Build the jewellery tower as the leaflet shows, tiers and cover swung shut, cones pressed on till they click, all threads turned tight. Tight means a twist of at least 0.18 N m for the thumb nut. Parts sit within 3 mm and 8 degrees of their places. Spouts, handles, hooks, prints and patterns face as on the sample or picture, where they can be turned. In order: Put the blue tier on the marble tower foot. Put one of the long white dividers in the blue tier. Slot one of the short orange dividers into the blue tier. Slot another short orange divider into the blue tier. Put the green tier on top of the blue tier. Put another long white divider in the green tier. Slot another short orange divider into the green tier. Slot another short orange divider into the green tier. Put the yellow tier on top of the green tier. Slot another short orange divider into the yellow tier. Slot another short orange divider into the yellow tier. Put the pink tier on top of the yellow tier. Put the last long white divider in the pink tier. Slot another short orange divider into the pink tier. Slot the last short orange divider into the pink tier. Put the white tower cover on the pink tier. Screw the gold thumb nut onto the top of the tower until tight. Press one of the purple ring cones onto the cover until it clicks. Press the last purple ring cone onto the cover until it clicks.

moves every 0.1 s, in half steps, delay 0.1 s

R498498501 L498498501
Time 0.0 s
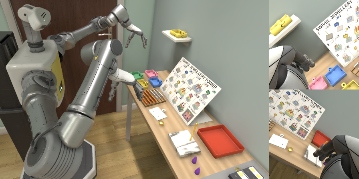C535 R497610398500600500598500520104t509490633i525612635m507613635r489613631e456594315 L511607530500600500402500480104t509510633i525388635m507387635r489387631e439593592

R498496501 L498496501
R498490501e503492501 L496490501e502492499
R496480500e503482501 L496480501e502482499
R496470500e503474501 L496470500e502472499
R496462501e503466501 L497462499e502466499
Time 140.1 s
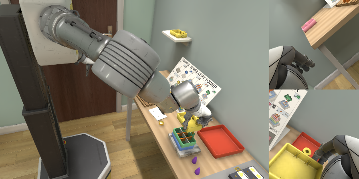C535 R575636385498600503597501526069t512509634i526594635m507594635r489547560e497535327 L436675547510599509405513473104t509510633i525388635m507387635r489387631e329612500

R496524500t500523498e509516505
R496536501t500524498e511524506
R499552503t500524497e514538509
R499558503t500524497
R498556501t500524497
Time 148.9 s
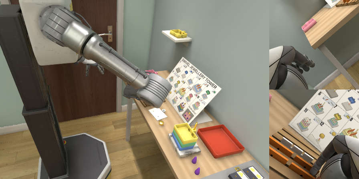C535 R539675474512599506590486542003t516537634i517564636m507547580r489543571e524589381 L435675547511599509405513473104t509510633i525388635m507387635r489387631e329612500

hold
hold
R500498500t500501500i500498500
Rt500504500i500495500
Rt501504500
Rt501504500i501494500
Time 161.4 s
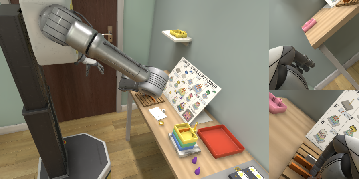C535 R531675490513599505590486542000t517542634i518560636m507547580r489543571e525592399 L435675547511599509405513473104t509510633i525388635m507387635r489387631e329612500

Rt502516494i503484494m500500498r500501499
Rt504532484i507469483m500500496r500500497
Rt506541476i509460474
R499490498t505540476m500500497r500500497
R499478498t505540476i509461474m500500497r500500497
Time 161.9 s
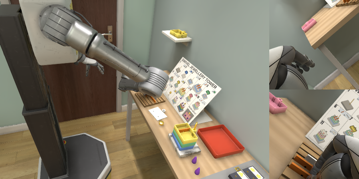C535 R531674490513599505590486542000t518545633i518558635m507547577r489543568e525592399 L435675547511599509405513473104t509510633i525388635m507387635r489387631e329612500

R500456494500504500500t505539477m500500497r500500497
R500436483500510500500t505539477m500500497r500501497e516470485
R502428462500520500500t505539477m500500497r500501497e516466476
R507432441500530500500t505539477m500500497r500501497e509474464
R510442427497536499500t505539477m500500497r500501497e501486459
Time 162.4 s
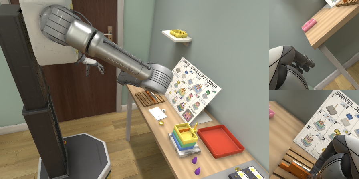C535 R532660485513599505594486532000t518545633i518558635m507547572r489544563e528586396 L435675548511599509405513473104t509510633i525388635m507387635r489387631e329612500

R511452420497540499500t505539477m500500497e497490460
R511462420497540499500t505539477m500501497r500501498e495492461
R516470421496540501500t505539477r500502499e493496460
R520478421496540501500t505539477i509460473e492496458
R523482418496542500500t504539477e490498459
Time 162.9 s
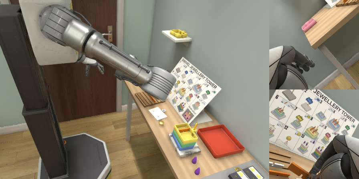C535 R536650464513599499599487498000t518545633i518558635m507548568r489546560e527583384 L435675547511599509405513473104t509510633i525388635m507387635r489387631e329612500

R525486417497542499500t504539477e489494457
R525490417497540499500t504539477
R529492415496540500500t504539477
R529496415496540501500t504539477e485494457
R531498416498540501500t504539477e486490458
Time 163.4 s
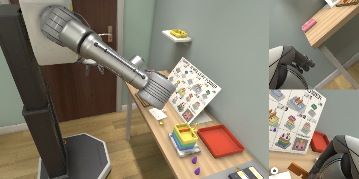C535 R543647442511599492592486462000t518545633i518558635m507548568r489547560e524582371 L435675547511599509405513473104t509510633i525388635m507387635r489387631e329612500

R532500418498540501500t504539477e486488460
R534500418498540501500t504539477e485488463
R537498419496540500500t504539477e486488465
R537498421496538500500t504538477e487488468
R538498422498538501500t504538477e488486470
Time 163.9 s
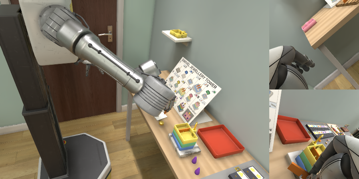C535 R552647419507599487572486432000t518545633i518558635m507548568r489547560e520579360 L435675547511599509405513473104t509510633i525388635m507387635r489387631e329612500

R540498422498540501500t504538477e490486474
R542496423498540501500t504538478e492486480
R543496425498538501500t504538478e493488483
R545496424498538501500t504538478e497486486
R539498435498534501500t504538478
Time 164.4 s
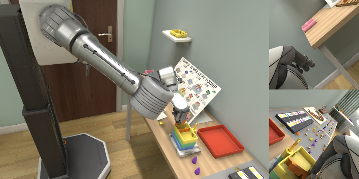C535 R564647398500599485543487411000t518545633i518558635m507548568r489547560e517575353 L436675547511599509405513473104t509510633i525388635m507387635r489387631e329612500

R528498452498524501500t504538478
R517496472499516498500t504538478
R507496486t504538478
Rt504538478
Rt504538478
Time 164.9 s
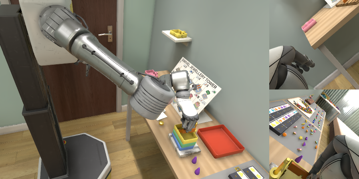C535 R570647389497599485528486405000t518545633i518558635m507548568r489547560e516574352 L436675547511599509405513473104t509510633i525388635m507387635r489387631e329612500

Rt504538478
Rt504538478
Rt504538478
Rt503538478
Rt503538478
R497498503t503538478
Rt503538478i509459472
Rt503538478
Rt503538478
Rt503538478
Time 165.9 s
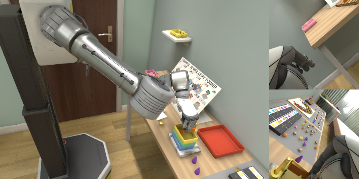C535 R570647389497599485528486405000t518545633i518558635m507548568r489547560e516574352 L436675547511599509405513473104t509510633i525388635m507387635r489387631e329612500

R496498501500502500500t503538478
R496502501501504502500t503538478
R496508500503504501500t503538478
R497510499t503538478
R498508501t503538478
R499506503t503538478
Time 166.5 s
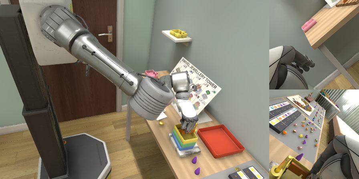C535 R569649389496599486526488404000t518545633i518558635m507548568r489547560e516575352 L436675547511599509405513473104t509510633i525388635m507387635r489387631e329612500

R499504503t503538478
R498508501t503538478
R498512501t503538478
R496516500500500496500t503538478
R494518500502500488500t503537479
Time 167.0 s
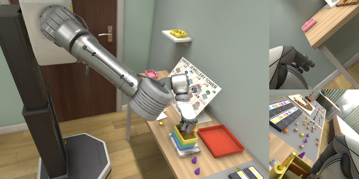C535 R569652389497599486526488404000t518545633i518558635m507548568r489547560e516576353 L436675547511599509405513473104t509510633i525388635m507387635r489387631e329612500

R493518499502498488500t503537479
R495514498503498492500t503537479
R496506500502498495500t503538479
Rt503538479
Rt503537478
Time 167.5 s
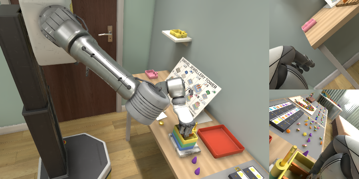C535 R569656389504599488526487404000t518545633i518558635m507548568r489547560e514579351 L435675547511599509405513473104t509510633i525388635m507387635r489387631e329612500

Rt503538478
Rt502529485i507467481
Rt500510496i502488495
Rt500499500i500501500
hold
Ri500501500
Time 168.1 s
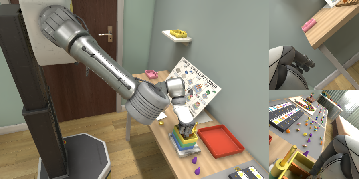C535 R569656389504599488526487404000t517543633i518560635m507548568r489547560e514579351 L436675547511599509405513473104t509510633i525388635m507387635r489387631e329612500

Rt500500499
Rt500498500i500502500
Rt500496500i500503500
R498498501i499504499
Rt499497500i499502500m500500502r500499503
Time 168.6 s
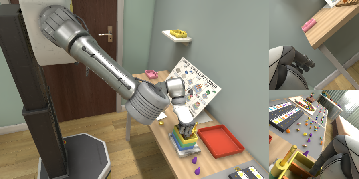C535 R569656389504599488526487404000t517541633i518563635m507548568r489547560e514579351 L436675547511599509405513473104t509510633i525388635m507387635r489387631e329612500

R498494501t499497500m500497504r500499505
R498476501t500498501m500499507r500499506e506484498
R498454505t500498501m500500505r500499506e509472494
R494442528500492500500m500500503r500499505
R490440556501482502500m499500502r500498504
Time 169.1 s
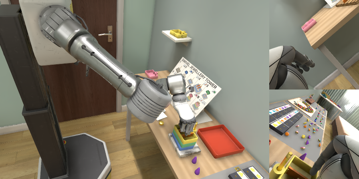C535 R569650390504599488527487404003t516537634i517564635m507547574r489545568e515576350 L436675547511599509405513473104t509510633i525388635m507387635r489387631e329612500

R484456584501474502500m499500502r500498503
R483474604503470501500m500500502
R482482611503468501500m500500502e529510551
R482482611503466501500m500500502e531504557
R481484609503466501500m500500502e528506560
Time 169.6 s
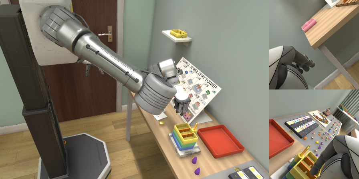C535 R565641414506599491551489414003t516536634i517564635m507546577r489543571e520575358 L436675547511599509405513473104t509510633i525388635m507387635r489387631e329612500

R481484609503466503500m500500502e527508562
R481484609503468503500m500500502e526508565
R480482611503466501500e532488569
R481482609503466501500e533474573
R483482608503466503500e529476572
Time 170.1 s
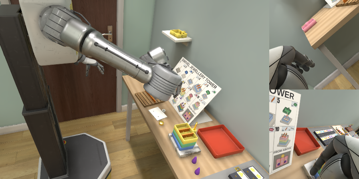C535 R561637444507600494575491434003t516536634i517564635m507546580r489543571e528576375 L436675547511599509405513473104t509510633i525388635m507387635r489387631e329612500

R481484609501466504500e521490574
R481484609501466504500e516494573
R483482608503468501500e514494572
R483482608503468501500e511490571
R482482606503466503500e507488572
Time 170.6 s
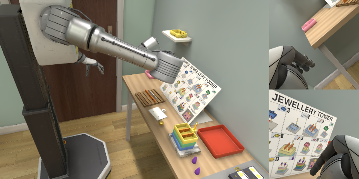C535 R557633473506600497591494460003t516536634i517564635m507547580r489543571e534572395 L436675547511599509405513473104t509510633i525388635m507387635r489387631e329612500

R482482606503466503500e505488571
R483484608503466501500e502488575
R483484608501466502500e498488576
R483482608501466504500e495484575
R483482608503466503500e494482571
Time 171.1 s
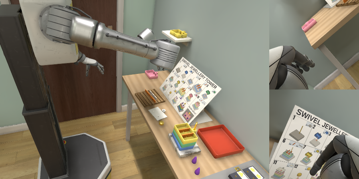C535 R553629503503600498599497490003t516536634i517564635m507547580r489543571e535568416 L435675547511599509405513473104t509510633i525388635m507387635r489387631e329612500

R483482608503466503500e489486571
R482482606503466501500e483498571
R482482606503468501500
R484482601503468501500
R489486580503474501500
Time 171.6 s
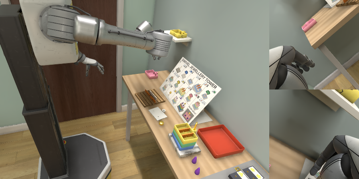C535 R548625532501600499598499521003t516536634i517564635m507547580r489543571e531565436 L435675548511599509405513473104t509510633i525388635m507387635r489387631e329612500

R492490555503482501500
R496494527
R499494509502498499500
hold
hold
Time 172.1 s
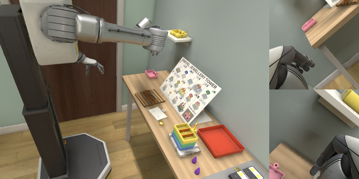C535 R547623543500600499595500532003t516536634i517564635m507547580r489543571e528564445 L435675548511599509405513473104t509510633i525388635m507387635r489387631e329612500

hold
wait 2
R500500494
R501500491
R500498494
hold
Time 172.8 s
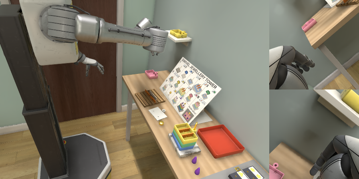C535 R547624542501600500595500532003t516536634i517564635m507547580r489543571e528564445 L435675548511599509405513473104t509510633i525388635m507387635r489387631e329612500

hold
hold
B493505500
B481513499
B469520498
B463524498
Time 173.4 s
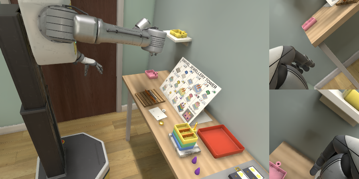C535 R543624543500600500595500531003t516536634i517564635m507547580r489543571e524564446 L431675549510599509404512473104t509510633i525388635m507387635r489387631e325612501

B464524498
B473518498
B486509499
hold
hold
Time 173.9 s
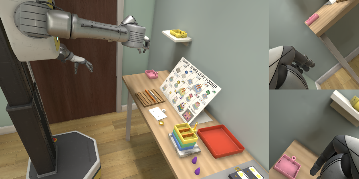C535 R524623548501600500595499531003t516536634i517564635m507547580r489543571e506564449 L413675553511599508405513473104t509510633i525388635m507387635r489387631e308612506

hold
R492496501500498500500
hold
R494494500500500500500
R501498497e501492502
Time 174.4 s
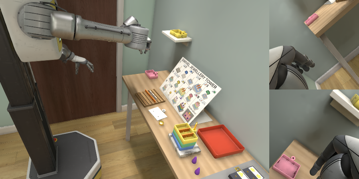C535 R526623547500600500595500532003t516536634i517564635m507547580r489543571e507564449 L414675553511599509404513473104t509510633i525388635m507387635r489387631e308612506

hold
hold
hold
R497502497 L497504499
R497512499e499516503 L497514499e501518502
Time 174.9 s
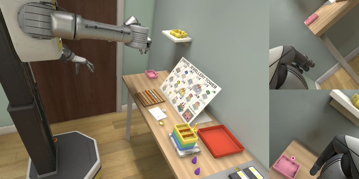C535 R526623547500600500595500531003t516536634i517564635m507547580r489543571e507563449 L415675553511599509404513473104t509510633i525388635m507387635r489387631e308612506

R499526498e501532502 L499526498e501534502
R499538498e500542500 L499538498e501544502
R499548496e498548501 L499548498e502546499
R499554496e498552501 L499554498e504546499
R499546496e498546501 L499548496e503544501
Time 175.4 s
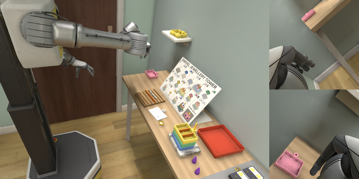C535 R526634547500600500595500531003t516536634i517564635m507547580r489543571e507571450 L415685553511599509404513473104t509510633i525388635m507387635r489387631e308620506

R499540498e500542500 L499540496e501542502
R499538498e500542500 L497538499e501542502
R497536499e500540500 L499538498e501544502
R497540499e500542500 L499542498e503544501
R499538498e500542500 L499538498e502542499
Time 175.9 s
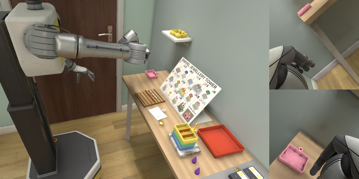C535 R526645547500600500595500531003t516536634i517564635m507547580r489543571e507583450 L415697553511599509404513473104t509510633i525388635m507387635r489387631e309632506

R499538496e500540500 L499538498e502542499
R499536496e500540500 L499536498e501542502
R499538498e500542500 L499538498e501542502
R499538498e500540500 L499538498e501542502
R499540498e500542500 L499540498e500542500
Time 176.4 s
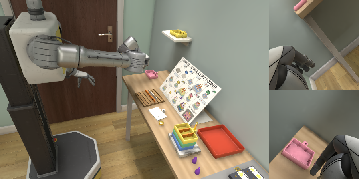C535 R526656547500600500595500531003t516536634i517564635m507547580r489543571e507594450 L415708553511599509404513473104t509510633i525388635m507387635r489387631e309642506

R499536498e500540500 L499538498e500542500
R499530496e502536499 L497532499e498542501
R499520496e502526499 L497520499e498534501
L499508498e499518503
hold
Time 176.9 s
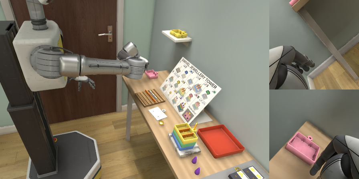C535 R526665547500600500595500531003t516536634i517564635m507547580r489543571e507604449 L415716553511599509404513473104t509510633i525388635m507387635r489387631e308653506

hold
hold
hold
R517500506
R541500516
R567500527
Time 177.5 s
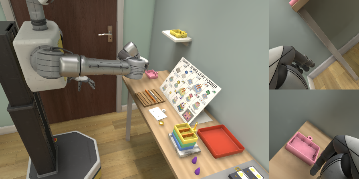C535 R528665548500600500595500531003t516536634i517564635m507547580r489543571e507604450 L415716553511599509404513473104t509510633i525388635m507387635r489387631e308653506

R582500532502498499500
R573498527
R552496518e485492532
R528496510
R512496504
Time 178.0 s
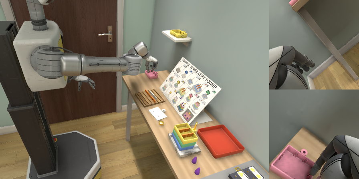C535 R545665555499600500595501532003t516536634i517564635m507547580r489543571e503603459 L415716553511599509404513473104t509510633i525388635m507387635r489387631e308653506

hold
hold
hold
Rt500499500i500503501m500500501
Rt498489502i500515503m499501512
Rt495473503i503530503m498513535
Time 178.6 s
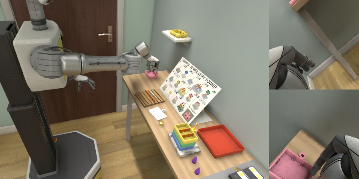C535 R547665556500600500595500532003t516536634i517565636m507546580r489543571e502603460 L415716553511599509404513473104t509510633i525388635m507387635r489387631e308653506

Rt494461500i506539500m497543550
Rt495464497i506532497m499557542
Ri506519496m502551519
Rm503529503
Rm502513499
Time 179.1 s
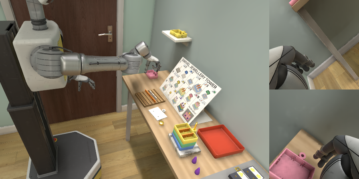C535 R547665556500600500595500532095t509493634i523610636m505600636r489543571e502603460 L415716553511599509404513473104t509510633i525388635m507387635r489387631e308653506

hold
R506504500t501506501i500495501m500494500
R518514502t501507501i500493501m500489500
R521526504t501507500m500489500
R517536504t501504500i500496500m500496500
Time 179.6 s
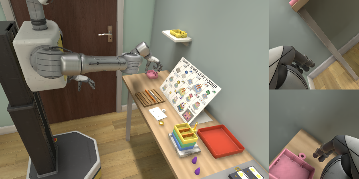C535 R549666556500600500595500532096t509495634i525608636m507606635r489543571e501603461 L415716553511599509404513473104t509510633i525388635m507387635r489387631e308653506

R507540501t501504500i500497500m500498500
R502536499i500497500
R499526496499500498500t500501500i500501500
R499512496t500508501i500498500m500496500r500500499
Rt500501500i501500500m500499500r500501500
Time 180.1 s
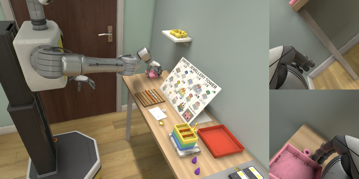C535 R551676557500600500595500532085t510500634i525603636m507601635r489543571e497609465 L415716553511599509404513473104t509510633i525388635m507387635r489387631e308653506

Rt500501500i500501500
Rt500497499i500499499m500502500r500500501
hold
Rt500501500i500501500m500498500
Rt501504500i500499500m500495500
Rt501506500i500495500
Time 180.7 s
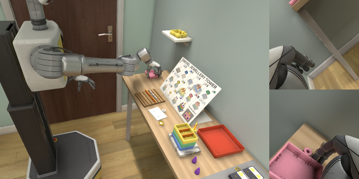C535 R551677557500600499595500532083t511502634i525602635m507600635r489543572e496609465 L415716553511599509404513473104t509510633i525388635m507387635r489387631e308653506

Rt501505500i500495500m500495500
Rt501505500i500495500m500495500
Rt500501500i500494500m500499500
hold
Ri500499500m500501500
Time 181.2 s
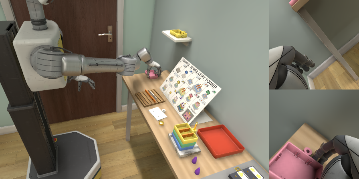C535 R551677557500600499595500532072t511507634i525595635m507595635r489543572e496609465 L415716553511599509404513473104t509510633i525388635m507387635r489387631e308653506

Rt501510500i500497500m500496499r500500499
Rt501519499i500493500m500492499r500500497
R497494499t502525498i499489500m500488499
R499474498t501523498r500500497
R499450496t501523498i499487500m500487499r500500497
R499430486t501523498r500500497e529458476
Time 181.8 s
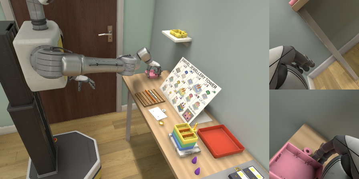C535 R551675557500600499595500532069t512509634i525594635m507594635r489543569e497609465 L415716553511599509404513473104t509510633i525388635m507387635r489387631e308653506

R500420468t501524498r500500497e541452456
R503436432t501524497r500500497e553464421
R504464402501500502500t501524497i499489499m499488498r500501497e557480394
R504480385t501524497r500501497e551490381
R505482382501502502500t501524498r500501497e540494385
